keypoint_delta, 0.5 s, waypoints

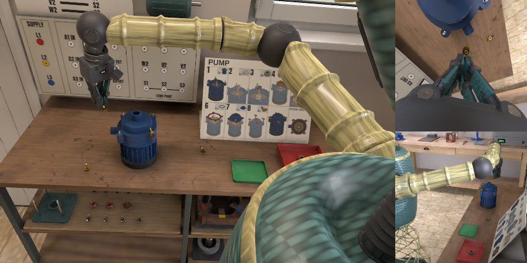R -269 492 759, -11 99 10, -71 0 -71, 2. Base. Camera 693, 5 62 79, 100 -7 0

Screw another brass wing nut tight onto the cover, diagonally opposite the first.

R529512524490500492505500492 B500500500
